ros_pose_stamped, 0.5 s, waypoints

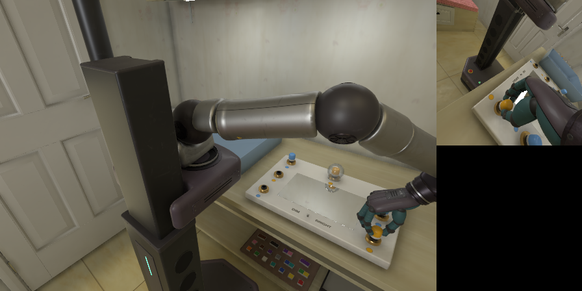R 282 -443 73, -1 -1 -100, -33 94 0, 17, tips 15 28 124, 24 60 125, 6 61 124, -10 43 56, -22 42 51. Base. Camera -309 -426 606, 64 59 -49, 65 -75 -5
pose: {position: {x: 0.2816, y: -0.4430, z: 0.0725}, orientation: {x: 0.167, y: -0.986, z: 0.003, w: 0.003}}
gripper: {position: 0.0175}
thumb: {thumb_x: 0.0150, thumb_y: 0.0282, thumb_z: 0.1242}
index: {index_x: 0.0244, index_y: 0.0600, index_z: 0.1249}
middle: {middle_x: 0.0065, middle_y: 0.0614, middle_z: 0.1242}
ring: {ring_x: -0.0098, ring_y: 0.0430, ring_z: 0.0558}
little: {little_x: -0.0218, little_y: 0.0419, little_z: 0.0508}
base: {forward: 0.0000, left: 0.0000, turn_left: 0.000}

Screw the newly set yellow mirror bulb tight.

pose: {position: {x: 0.2810, y: -0.4435, z: 0.0728}, orientation: {x: -0.146, y: -0.989, z: -0.002, w: 0.001}}
gripper: {position: 0.0025}
thumb: {thumb_x: 0.0196, thumb_y: 0.0543, thumb_z: 0.1151}
index: {index_x: 0.0213, index_y: 0.0487, index_z: 0.1218}
middle: {middle_x: 0.0060, middle_y: 0.0533, middle_z: 0.1207}
ring: {ring_x: -0.0100, ring_y: 0.0425, ring_z: 0.0558}
little: {little_x: -0.0214, little_y: 0.0417, little_z: 0.0510}
base: {forward: 0.0001, left: 0.0000, turn_left: 0.000}
